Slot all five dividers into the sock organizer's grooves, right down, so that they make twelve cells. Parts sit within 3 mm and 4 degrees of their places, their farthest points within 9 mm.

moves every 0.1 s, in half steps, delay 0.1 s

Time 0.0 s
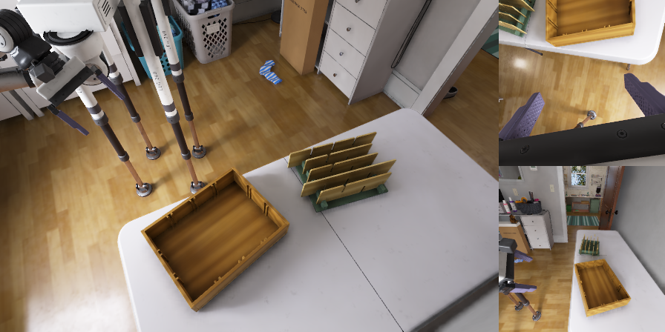C556 R411623376553583482439522424110e300617391

hold
R500494500
R500480500e500482500
R500464500e500464500
R500450500e500452500
R500450500e502452500
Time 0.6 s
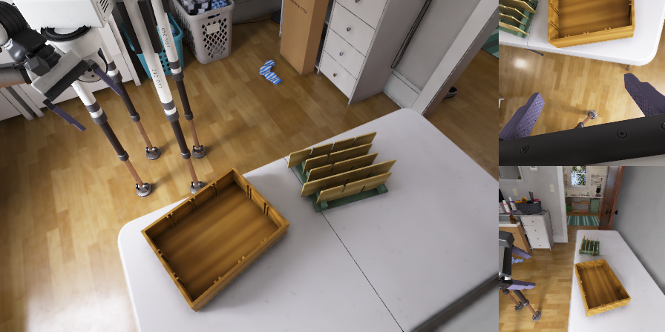C556 R411616376553583482439522424110e300611391

R500456500e500458500
R500462500e500462500
R500472500e498468500
Re498482500
hold
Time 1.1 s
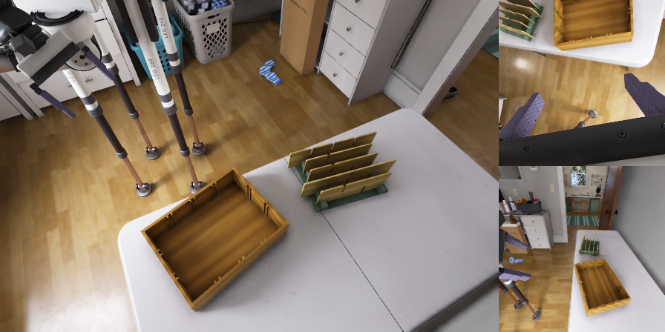C556 R411608376553583482439522424110e300602391

hold
hold
hold
hold
B499502500
B498506500
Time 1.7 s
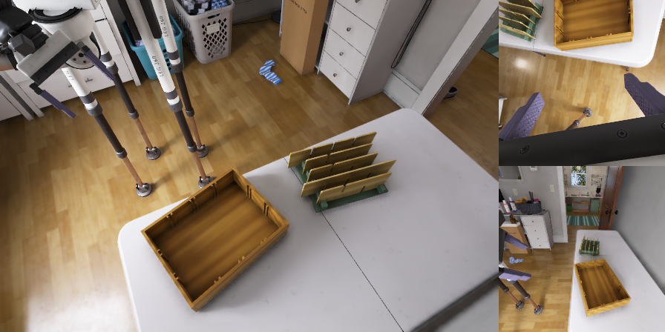C556 R411608376553583482439522424110e300602391

B496510500
B495513500
B493516500
B492520500
B490524500
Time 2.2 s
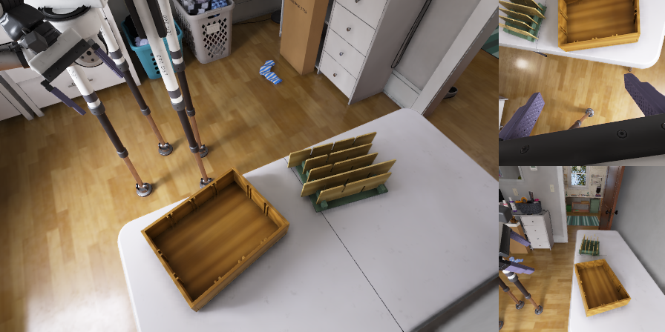C556 R418608379553583482439522424110e307602394

B489527500
B488530500
B487533500
B486535500
B485537500
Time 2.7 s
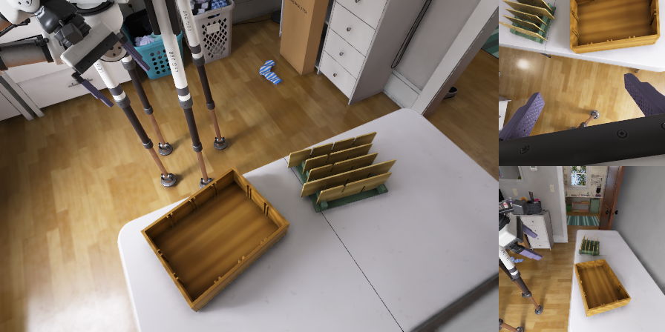C556 R434608386553583482439522424110e322602401

B485540500
B484542500
B483544500
B482545500
B481546500
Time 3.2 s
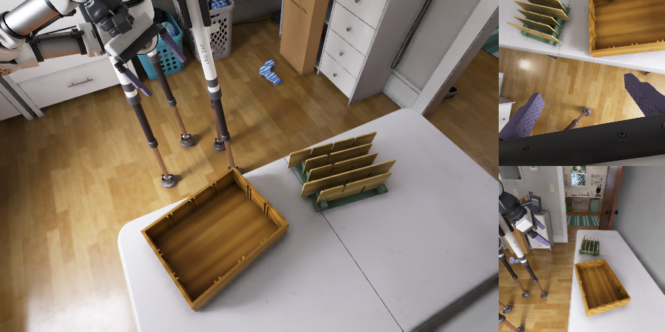C556 R455608395553583482439522424110e344602410

B481547500
B481548500
B481548500
R500500500 B481548500
B481547500
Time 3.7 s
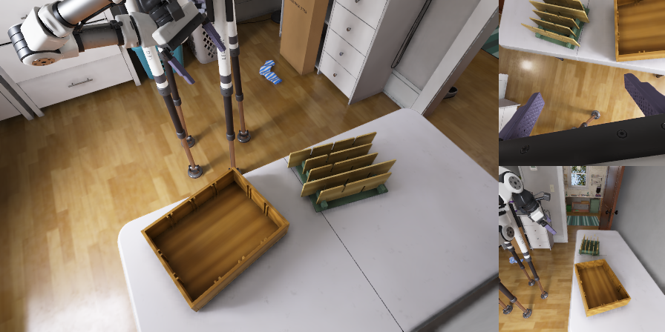C556 R479608405553583482439522424110e368602420

B481547500
B481546500
B482545500
B483544500
B483542500
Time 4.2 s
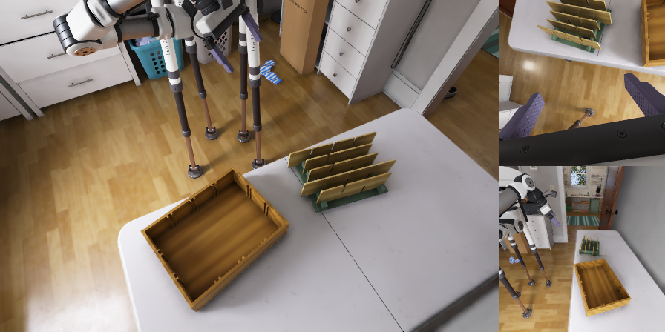C556 R502608415553583482439522424110e391602430

B484540500
B485538500
B486536500
B487533500
B488530500
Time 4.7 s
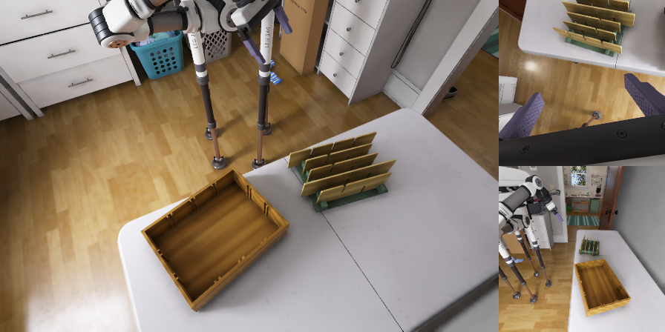C556 R521608423553583482439522424110e410602438

B489527500
B490524500
B492521500
B493517500
B494513500
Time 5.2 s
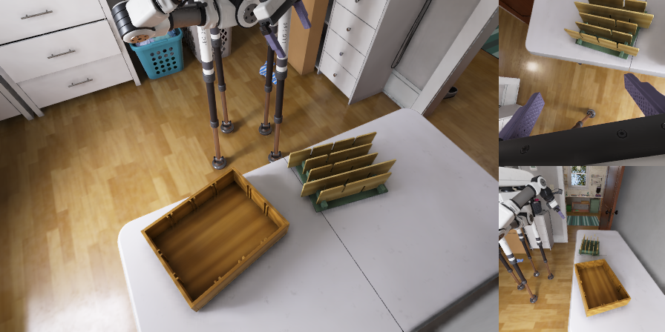C556 R533608429553583482439522424110e421602443

B496510500
B498507500
hold
hold
hold
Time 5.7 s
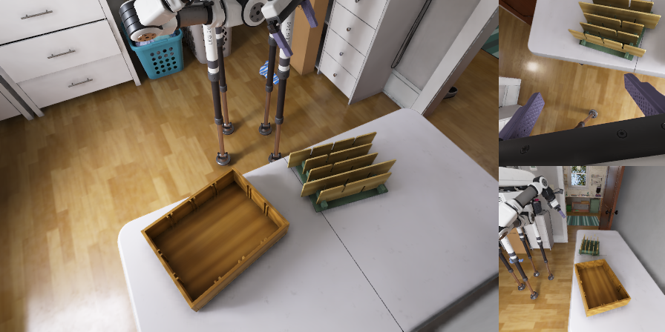C556 R536608430553583482439522424110e424602445

hold
hold
R507508493500498500460
R517518483498494500460
R531534470496484503460
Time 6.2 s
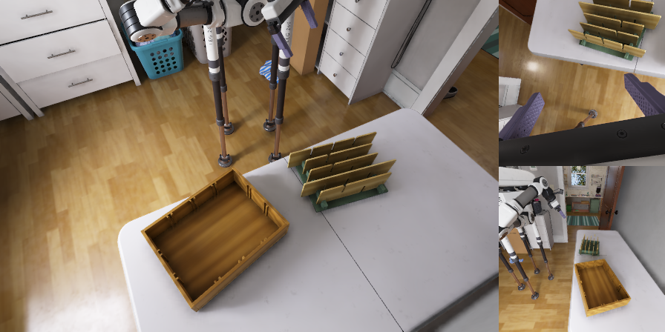C556 R537610428553583483441522423110e425603443

R542548460494474503500
R547554455492466503460
R549556453492462503460
R551556453490460504460
R551556453490460502472
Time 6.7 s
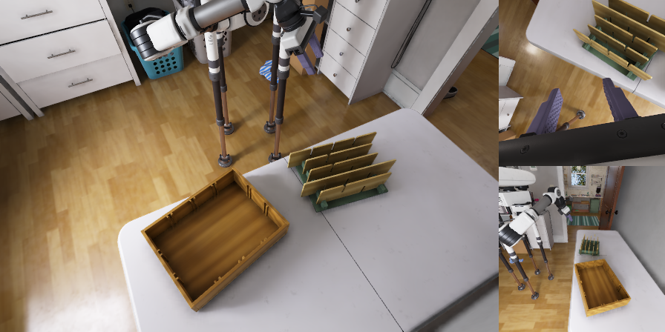C556 R549623417554584494465515408042e435612430

R549556455490460502500
R549558455490460502500
R547560455490462500500
R545560456489462498500
R543562458489462498500
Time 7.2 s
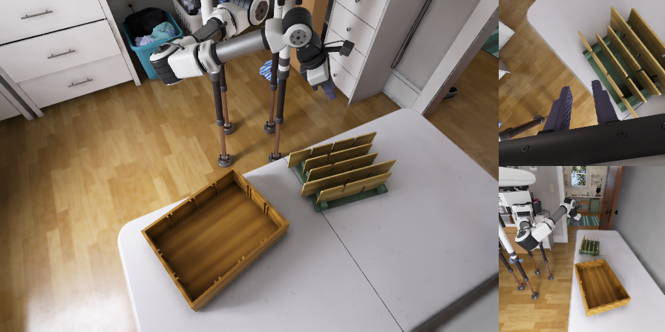C556 R561638406554584506499507400028e447623420

R542564460489460498500
R539568465491464497500
R531570470491468497500
R521558480494480499500
R510540488
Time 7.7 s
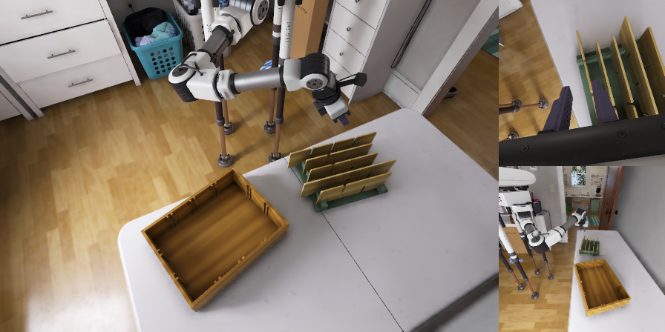C556 R570655398552584516528500404028e456633415

R503518495500498500500
hold
R500500500
hold
R500502500
R500512500
R500526500
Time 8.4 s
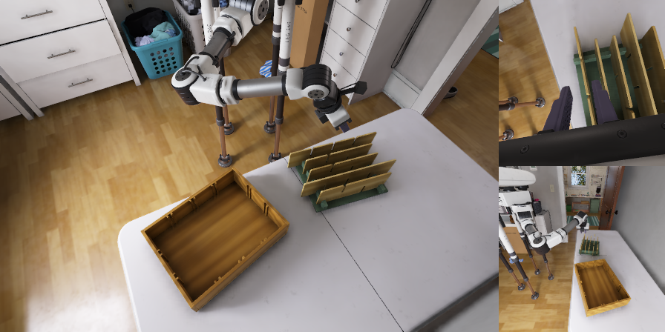C556 R571658397552584516529500404028e457634415

R500550500
R500570500498502500500
R502578500e497548517
R502574500
R500564500
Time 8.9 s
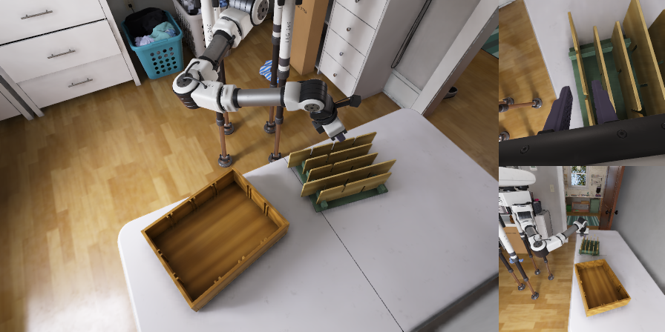C556 R571673397552584515528500404028e456644418

R500552500
R500540500
R500530500
R500516500
R500506500
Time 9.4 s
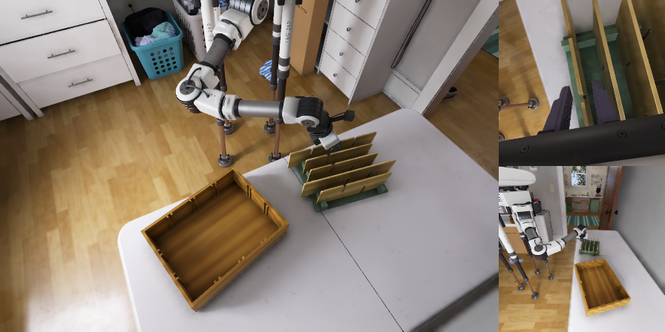C556 R571684397552584515528500404028e456648420

hold
R500500500500500500472
hold
hold
hold
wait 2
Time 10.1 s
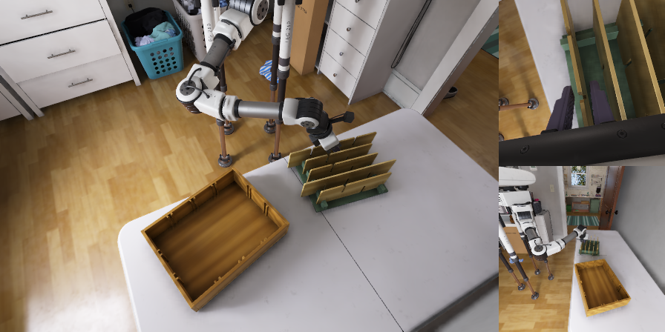C556 R571684397552584515528500404008e456648420

hold
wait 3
R500488500
R500472500
R500450500
R498432498
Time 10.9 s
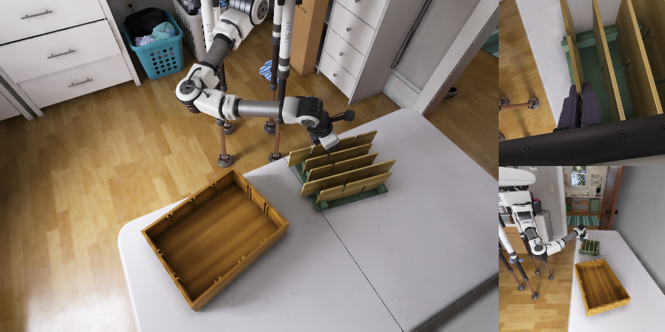C556 R571681397552584515528500404005e456645419

R491412495
R482402489500502500500
R466410478500512500500
R454426467500522500500
R449450464502532500500
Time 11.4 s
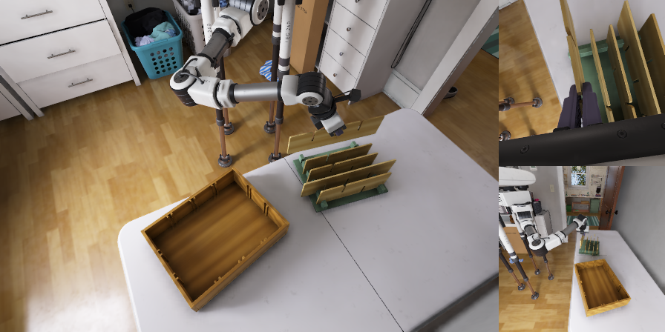C556 R566659394553584512523499403005e452634418

R453468465502538500500
R456480467500540500500
R458484467500538500500e466496524
R455488465500538500500
R455490465500540500500
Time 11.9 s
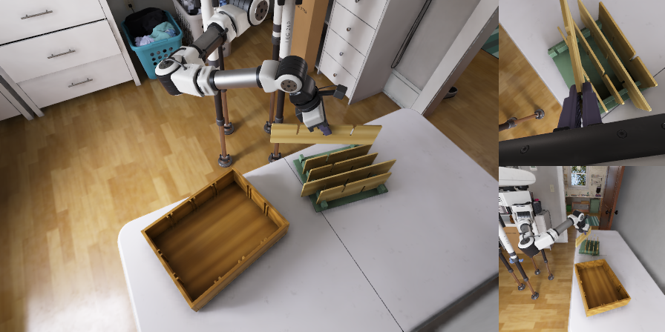C556 R554652385554584495490500400005e443631424

R453492465500540500500
R454494467500538500500
R452496468500538500500
R452496468500540500500
R451498466500540500500
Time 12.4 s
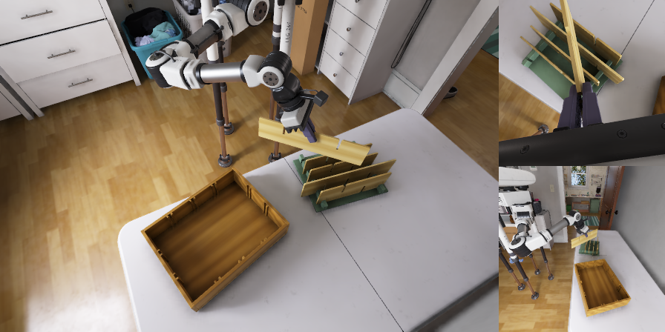C556 R542650376549584477457500410005e435628430

R451498466500538500500
R451500466500538500500
R452500468500540500500
R450500468498540500500
R450500468498540500500
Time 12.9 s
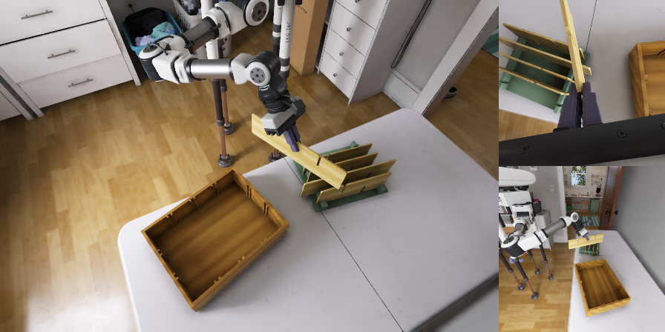C556 R530650367538584461428500430005e431626434

R450500468500538500500
R450500468502538502500
R448500468500538502500
R450500470500540500500
R450500470500540500500
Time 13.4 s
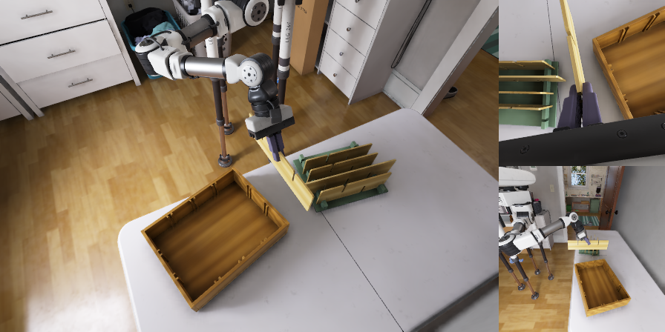C556 R517650359523584451409500458005e429623436

R450498470500540500500
R448498470500538500500
R448500470500538500500
R448502470500540500500
R450502470500540500500
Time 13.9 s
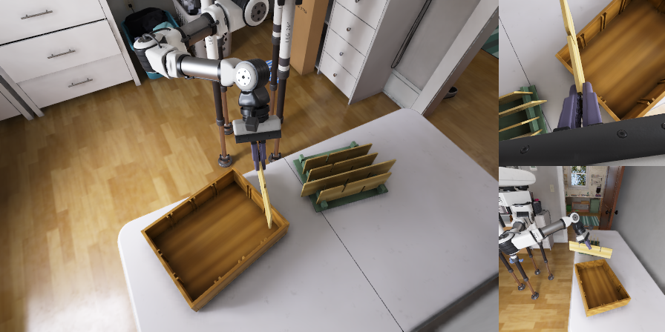C556 R504650351505584446400501492005e430621435

R451500472500538500500
R449500472500538502500
R449502474500540500500
R449504474500540500500
R449506474500540500500
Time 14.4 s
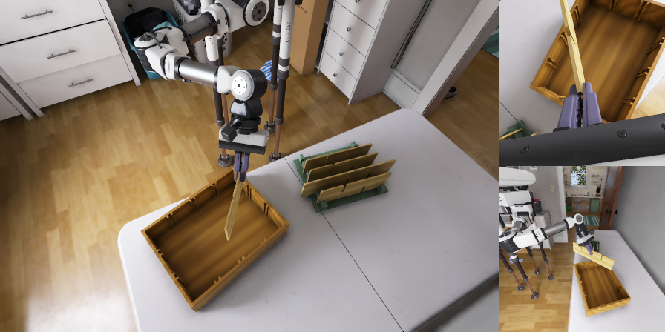C556 R491650344486584448404501527005e432619433

R449506472500538502500
R451508474500538500500
R451508476500538500500
R451512476500540500500
R451516476500538502500
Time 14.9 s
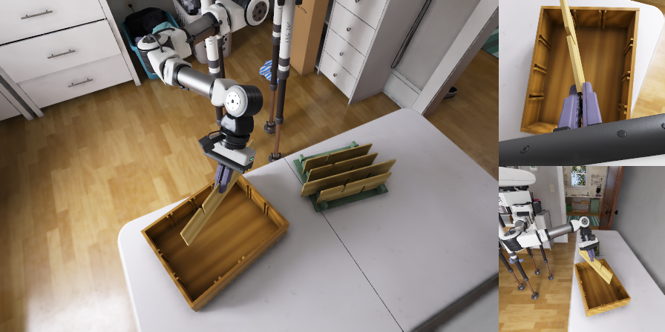C556 R478652337469584456418501558005e436618429

R451528474498534500500
R451538474498530500500
R466540479500520500500
R484530489
R495518497
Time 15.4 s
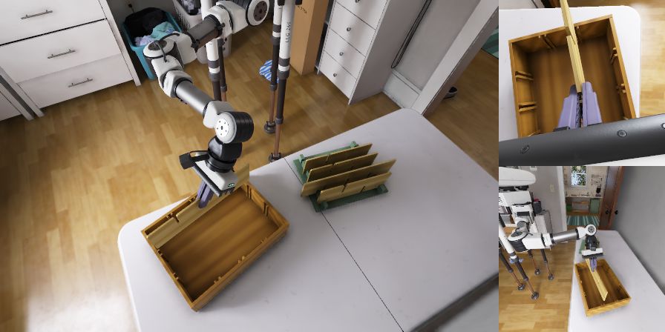C556 R468660331459584465435501576005e439621426

hold
hold
hold
R500506502
R502514502
R502522500
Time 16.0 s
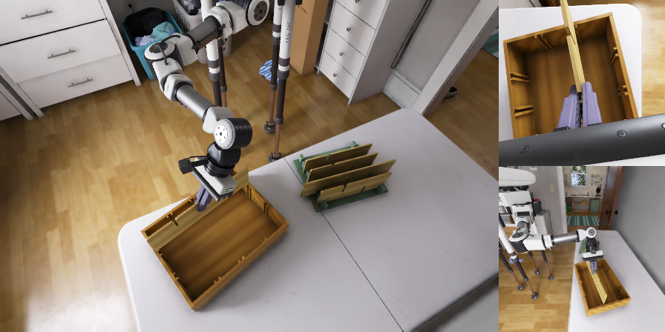C556 R468663331459584465435501576005e439622426

R502524498
R502524500
R502524500
R500522500
R500518500e500516502
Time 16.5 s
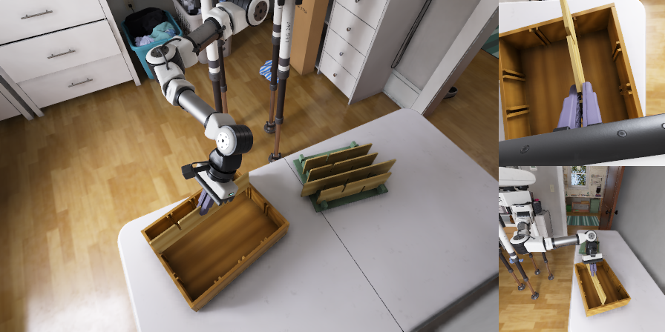C556 R468668331459584464435501576005e439625426

R498518500
hold
hold
hold
R500510502
R505510503
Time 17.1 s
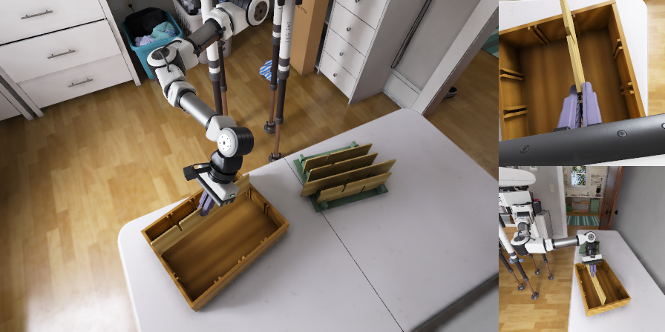C556 R468669331458583464435501576005e439626426

R505510505
hold
R503508504
hold
R503508504
R503516504
R502526502
R502542502
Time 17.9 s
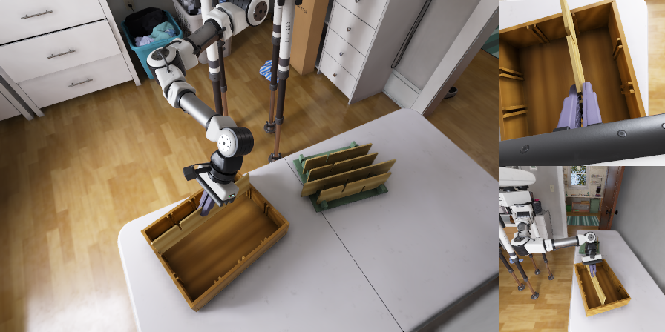C556 R468671331459584464435501576005e439627426

R502552502
R502556502
R502554502
R502548502
R500540502500500500500
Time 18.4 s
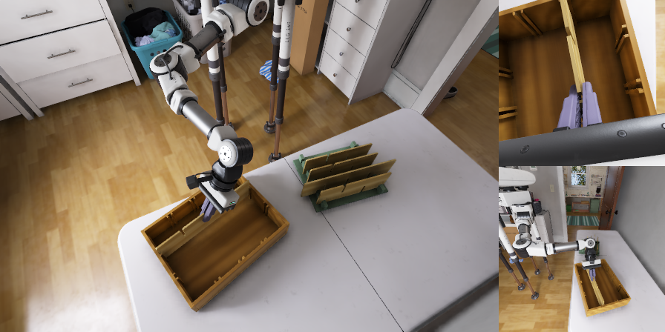C556 R468681331459584464435501576005e440632427

R500532502
R500528500
R500522500
hold
hold
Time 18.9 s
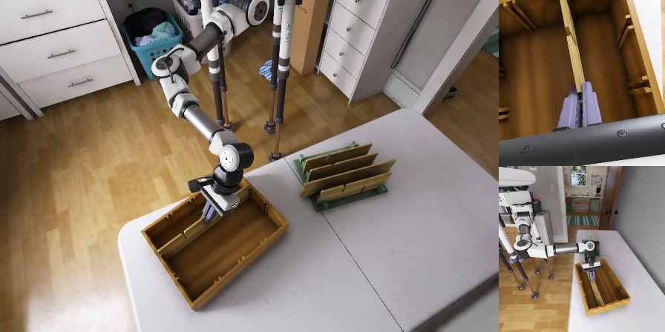C556 R468684331459583464435501576005e440634427

R500508502
R500502502502500500524
hold
hold
hold
hold
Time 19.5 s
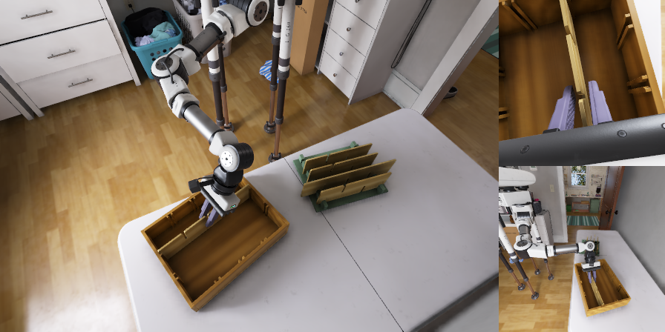C556 R468684331459584464435501576029e440633427

hold
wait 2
R500486498
R500470500
R507444503
R515424507
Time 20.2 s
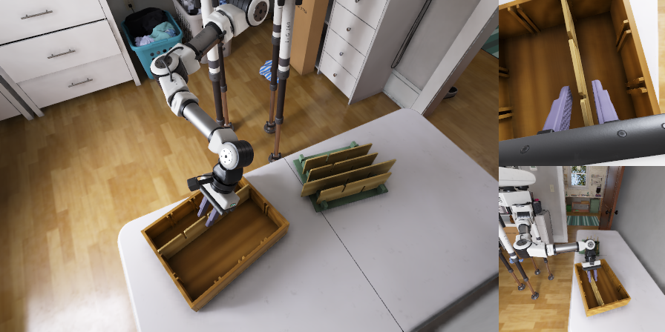C556 R468679331459584464435501576029e440631427

R539414516502504498500
R564422528503506495500
R585440536505510495500
R594458541505512495500e533454470
R605474543505512493500e539434467
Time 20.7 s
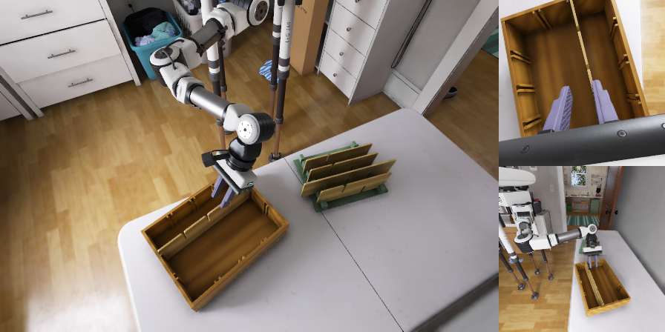C556 R485661339460586469440501580029e445621421

R605482547505512493500
R608492548507514493500
R607502546507514491500
R607502544507512491500
R607500546505512491500
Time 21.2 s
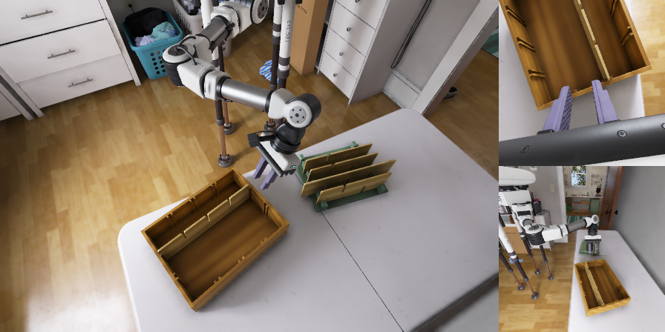C556 R512659351463590477450501586029e457617413

R607500546505512493500
R607502546505514493500
R607502546505514491500
R607502546505514491500
R607504546505512491500
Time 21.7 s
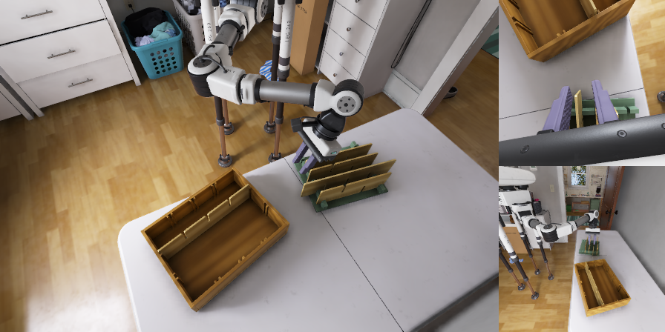C556 R540659363467593485460501592029e475619406

R607508546505512491500
R607512544503512491500
R605518543503512491500
R594528541503510493500
R579536535501508494500
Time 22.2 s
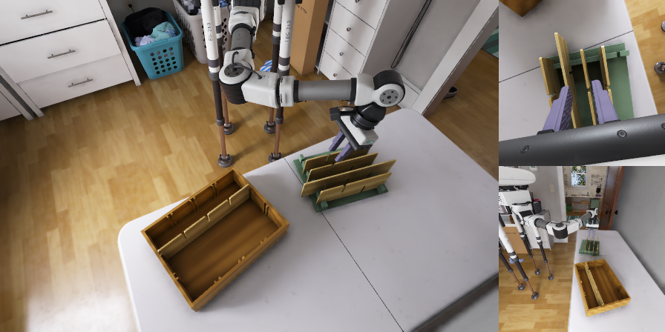C556 R566663375472596491470500595029e495623403

R550536522
R524530510
R507518503
R502508500
hold
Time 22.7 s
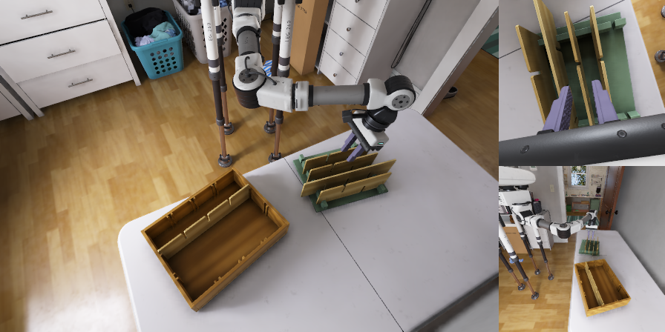C556 R573669378473596491472501596029e501626403

hold
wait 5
R500510500
R500522500e498494498
R500538498502500500500e496490499
R500548498e496488499
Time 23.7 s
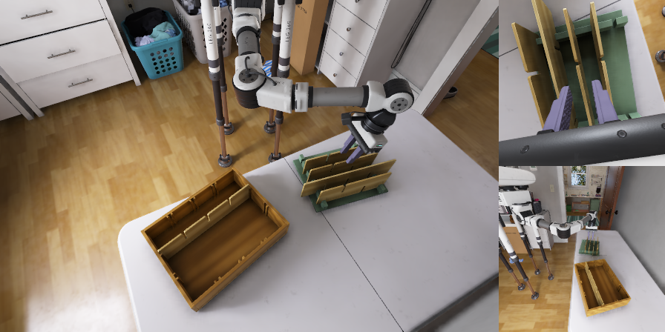C556 R573673378473596491472501596029e500625403

R500550500e496486499
R498546500e498486498
R500536500e500490500
R500528500e500494500
R500516502500500500500e500496500
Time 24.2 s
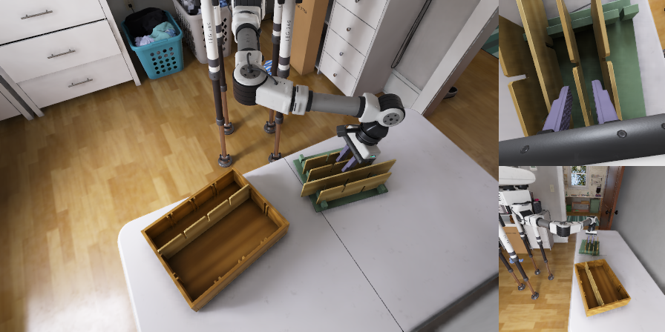C556 R573684378473596492472500596029e500622403

R500506500e498500500
Re498498500
R500500500500500500472
hold
hold
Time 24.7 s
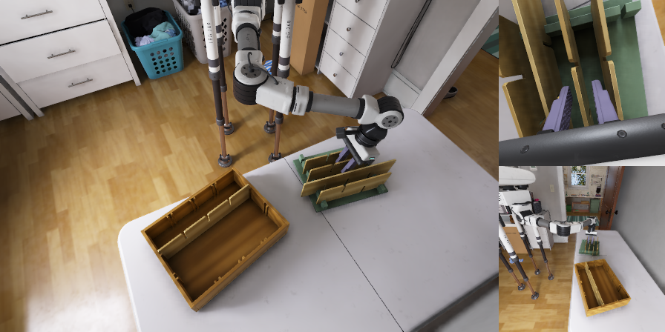C556 R573685378473596492472500596029e500622403

hold
hold
hold
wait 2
R500488500
R500472500
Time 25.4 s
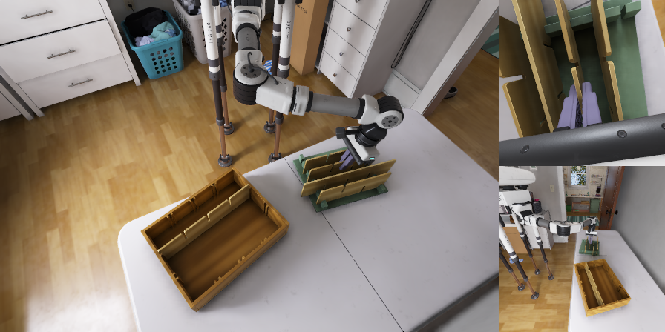C556 R573685378473596492472500596004e500622403

R500452500e501450496
R500434498
R493412495e496410503
R482402491e487396508
R462406480500490500500e470400513
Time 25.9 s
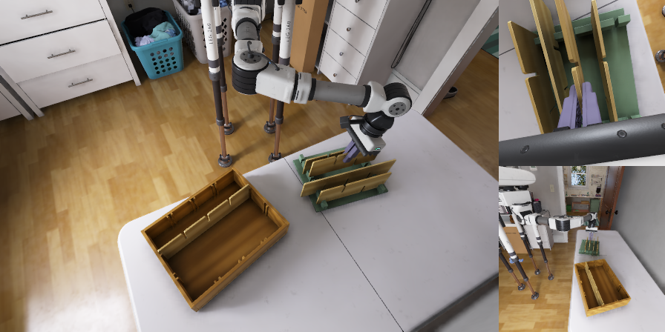C556 R572669377473596492472501596004e498604403

R444422471500480500500e450432515
R437446464500470500500
R439464464500464500500
R441476465500462500500
R439482466500462500500
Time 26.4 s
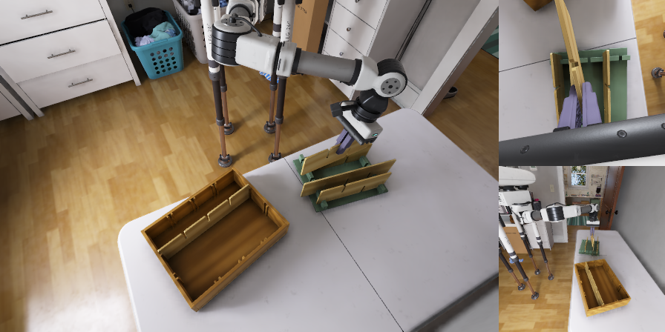C556 R558653369476596486451501587004e484593407

R439488466500460500500
R439492466500460500500
R439494466500462500500
R437496466500462500500
R437498466500462500500
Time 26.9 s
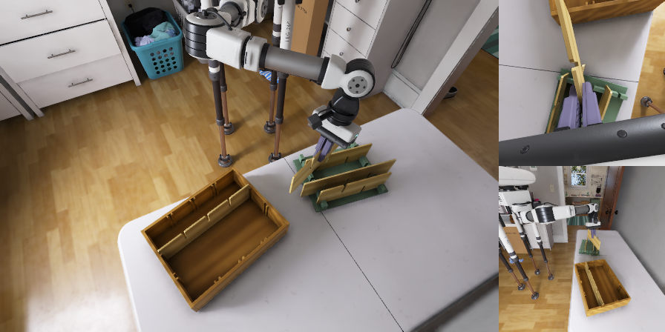C556 R543650360482596479424500566004e469593411

R439500466500460500500
R439500466500460500500
R440500468500462500500
R440500468498462500500
R439500466498462500500
